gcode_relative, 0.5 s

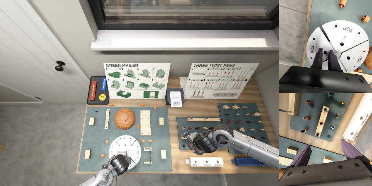R 220 -299 990, 0 0 -100, -86 -51 0, 94. L 127 91 937, 0 0 -100, 100 7 0, 20. Base. Head 0 69. Camera 216 0 1813, 36 0 -93, 0 -100 0

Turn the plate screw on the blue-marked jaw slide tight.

T2 G91 G1 X0.7 Y0.3 Z0.3 A-0.1 B0.2 C59.9 S21.0
